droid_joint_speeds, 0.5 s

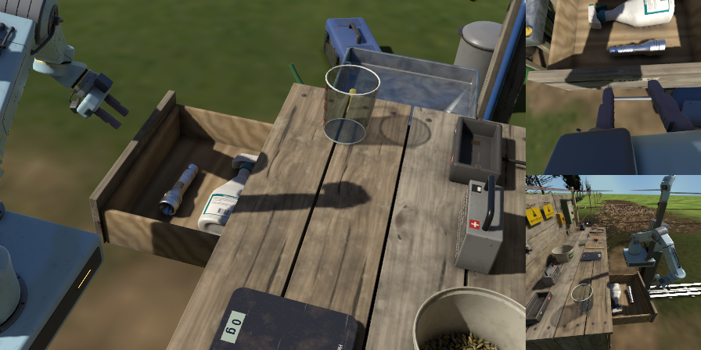R joints -97 58 15 86 -93 88 114, 48 578 865, 77 6 -63, 13 -99 6, 44. Torso joints 524. Base. Camera 682 -504 1756, -19 73 -66, 96 29 4

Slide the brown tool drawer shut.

[-0.11, 0.37, -0.11, -0.29, -0.01, 0.11, 0.24, 0.38, 0.000, 0.000, 0.000, 0.000]
